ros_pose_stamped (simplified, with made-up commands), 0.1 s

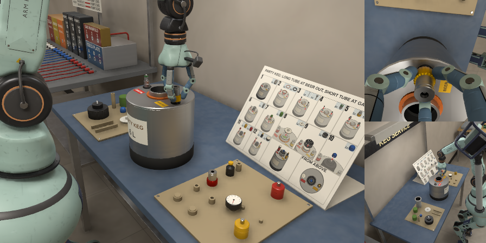R 356 -47 229, 0 0 -100, -91 42 0, 25, tips 0 -21 149, 18 9 148, -18 10 148. Base. Camera -136 -755 556, 53 73 -43, 81 -59 1
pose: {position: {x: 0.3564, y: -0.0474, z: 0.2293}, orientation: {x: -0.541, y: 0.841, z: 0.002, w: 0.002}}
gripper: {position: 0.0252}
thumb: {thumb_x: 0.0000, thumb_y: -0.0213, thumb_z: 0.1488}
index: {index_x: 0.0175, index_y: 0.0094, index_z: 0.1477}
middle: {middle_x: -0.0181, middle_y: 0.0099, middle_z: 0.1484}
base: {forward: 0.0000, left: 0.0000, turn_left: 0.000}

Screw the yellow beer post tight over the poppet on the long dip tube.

pose: {position: {x: 0.3562, y: -0.0475, z: 0.2287}, orientation: {x: -0.490, y: 0.872, z: 0.001, w: 0.002}}
gripper: {position: 0.0115}
thumb: {thumb_x: 0.0000, thumb_y: -0.0174, thumb_z: 0.1443}
index: {index_x: 0.0160, index_y: 0.0094, index_z: 0.1458}
middle: {middle_x: -0.0161, middle_y: 0.0099, middle_z: 0.1455}
